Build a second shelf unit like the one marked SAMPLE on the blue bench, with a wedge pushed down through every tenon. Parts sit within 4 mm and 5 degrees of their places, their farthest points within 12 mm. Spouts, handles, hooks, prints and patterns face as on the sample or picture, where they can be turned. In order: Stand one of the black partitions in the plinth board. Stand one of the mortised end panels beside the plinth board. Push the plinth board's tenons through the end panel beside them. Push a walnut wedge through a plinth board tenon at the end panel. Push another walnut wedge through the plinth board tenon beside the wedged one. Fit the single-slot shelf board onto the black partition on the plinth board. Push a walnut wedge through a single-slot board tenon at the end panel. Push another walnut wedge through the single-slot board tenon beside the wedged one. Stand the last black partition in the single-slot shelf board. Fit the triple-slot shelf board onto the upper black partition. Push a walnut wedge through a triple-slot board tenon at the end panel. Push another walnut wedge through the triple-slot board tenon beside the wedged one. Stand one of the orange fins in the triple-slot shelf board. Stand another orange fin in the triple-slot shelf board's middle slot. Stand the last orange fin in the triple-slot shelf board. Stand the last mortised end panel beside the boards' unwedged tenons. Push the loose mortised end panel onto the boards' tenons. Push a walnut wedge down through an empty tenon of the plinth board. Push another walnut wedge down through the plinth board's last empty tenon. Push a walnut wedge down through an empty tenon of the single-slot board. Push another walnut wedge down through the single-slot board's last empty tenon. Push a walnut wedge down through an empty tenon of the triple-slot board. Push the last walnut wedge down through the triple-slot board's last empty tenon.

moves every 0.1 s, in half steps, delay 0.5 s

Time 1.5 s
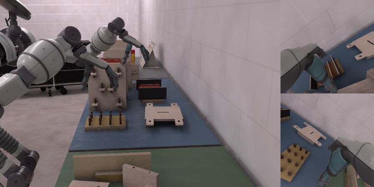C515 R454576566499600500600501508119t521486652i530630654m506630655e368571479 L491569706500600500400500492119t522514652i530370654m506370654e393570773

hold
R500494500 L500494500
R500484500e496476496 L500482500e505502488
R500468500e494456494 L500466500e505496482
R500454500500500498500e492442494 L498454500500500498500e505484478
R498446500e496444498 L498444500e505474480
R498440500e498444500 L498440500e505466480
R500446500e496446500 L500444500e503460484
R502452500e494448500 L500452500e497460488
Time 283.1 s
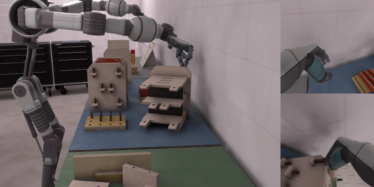C515 R559563643489574434593485467000t521551653i525566656m509555588e442508632 L518534846504588453400501493042t521473653i534411654m509411654e379475897

R499538486m500501498
R497536486t502514495i504481493
Rm500501499
Rm500500499
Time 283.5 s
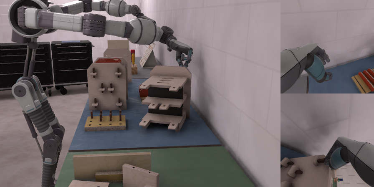C515 R559568643489574434593484467000t521552652i525566656m509555583e442510632 L518535847504588453400500493042t521473653i534411654m509411654e380475897

R499532488502498504500
hold
hold
R502516494i501479492
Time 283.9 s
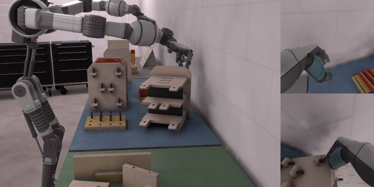C515 R559570643489574434593484467000t523554652i526569656m509556580e442512633 L518535846504588453400501493042t521473653i534411654m509411654e380475897

R504496502t499506497i500485494m500499503
R507474516502498504500t499494500i499500498m500499508e504480506
R503448524504496502500t499487501i498510500m500499511e502468500
R477424513506490500500t500488501i498512500m500499509e480460463
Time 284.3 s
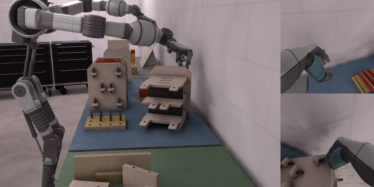C515 R559569643489574433593484467000t523554652i527568656m509556579e442512632 L518535846504588453400501493042t521473653i534411654m509411654e380475897

R444424489510486499500i498508500m500500506e454462420
R416444466510486499500e432472390
R400474455510488501500i500501500e422486386
R392506452508490502500e415500392
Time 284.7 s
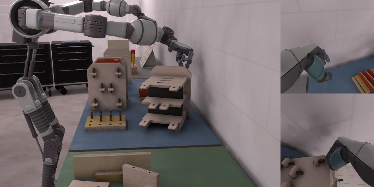C515 R560567644489574434594486468000t521550652i525567655m509554585e442511632 L519535845503588453400500493042t521473653i534411654m509411654e380475897

R394514455508492502500e413502401
R396516459508494502500e410502411
R392526458506494502500e410506419
R392532458506494502500e408506425
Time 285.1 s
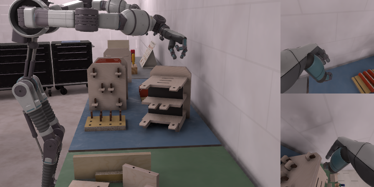C515 R549552643496578438596485476006t521539653i523577655m509554593e434503619 L518533846504588453400501493042t521473653i534411654m509411654e379474897

R394534457506494502500e405506431
R396538457504496502500e405506437
R398544457504496502500e403506441
R400544459504496500500e399502445
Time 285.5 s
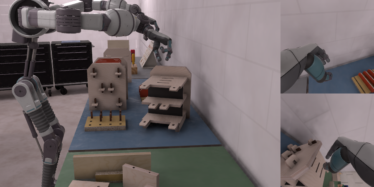C515 R528554634500581441597487481006t521539653i524577655m509554593e417503599 L519534846504588453400501493042t521473653i534411654m509411654e379474897

R398548461506494500500
R400550463506494500500
R402554463506494502500
R406560465504494502500
